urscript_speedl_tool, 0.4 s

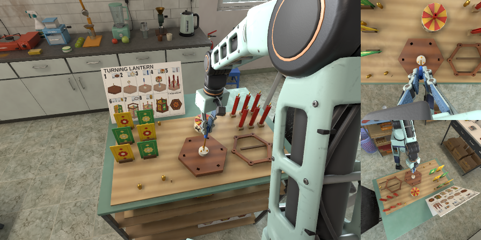R 105 520 469, -1 100 0, 90 0 44, 12. Base. Camera 721, 0 71 71, 100 0 0

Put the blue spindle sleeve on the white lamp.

speedl(in_tool([0.000, 0.000, 0.019, 0.00, 0.00, 0.00]), a=5)
rq_move(243)
set_base([0.000, 0.000, 0.000])
